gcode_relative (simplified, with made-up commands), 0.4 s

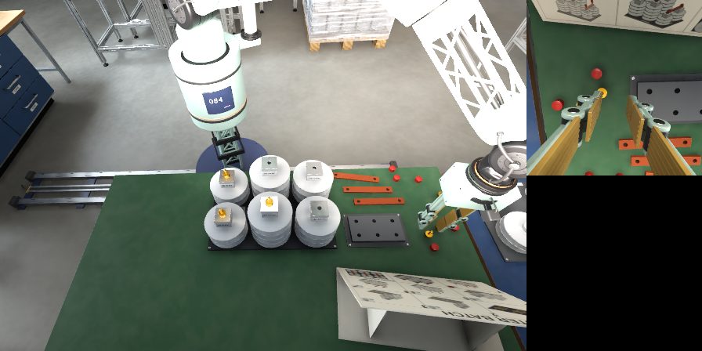R 914 472 98, -2 -2 -100, -48 -88 3, 42. Base. Camera 1078 -78 852, -56 14 -82, 32 94 -6

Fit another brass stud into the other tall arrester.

G91 G1 X6.6 Y16.4 Z-14.8 A0.0 B-0.2 C-0.6 S41.8
